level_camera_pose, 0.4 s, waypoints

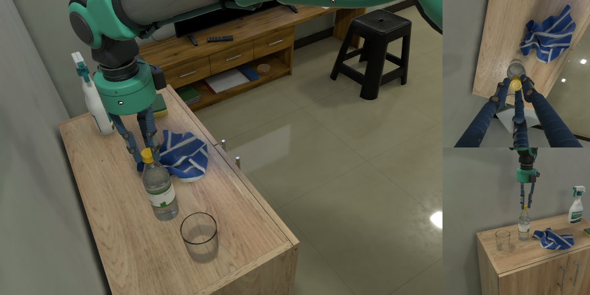R -202 514 538, 0 100 0, -1 0 100, 30. Camera 1532, -6 69 72, 100 8 0
R449629384500600500499500600030

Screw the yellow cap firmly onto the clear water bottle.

R449629384500600500499500600060
